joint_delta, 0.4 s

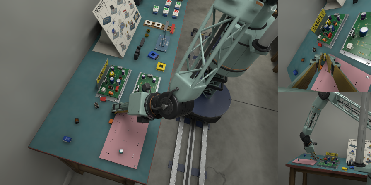R joints -67 56 98 -70 43 19, 564 688 44, 63 -16 -76, -76 -36 -55, 21. Torso joints 158. Base. Camera 418 1045 772, 9 -54 -84, -96 -28 7

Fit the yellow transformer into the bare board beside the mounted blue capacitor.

R501500495506503492479
